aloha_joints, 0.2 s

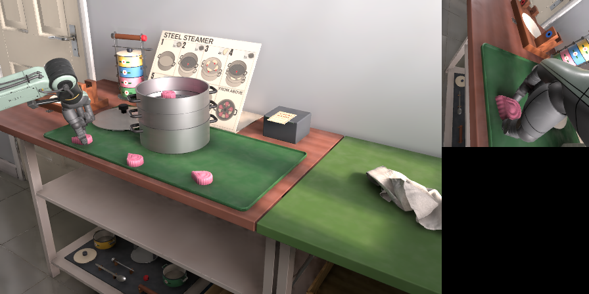R joints 40 -10 112 35 -85 -83, 428 -143 28, 14 -16 -98, 76 65 0, 22, tips 19 26 148, 20 84 150, 8 51 86, -14 48 76. Torso joints 762. Camera -498 -1016 558, 83 36 -43, 40 -92 1
[0.706, -0.170, 1.958, 0.608, -1.487, -1.441, 0.19, 0.019, 0.026, 0.148, 0.020, 0.084, 0.150, 0.008, 0.051, 0.086, -0.014, 0.048, 0.076, 0.762]

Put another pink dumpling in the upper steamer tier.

[0.713, -0.158, 2.008, 0.608, -1.532, -1.395, 0.05, 0.020, 0.034, 0.147, 0.021, 0.076, 0.149, 0.008, 0.051, 0.082, -0.014, 0.048, 0.074, 0.763]
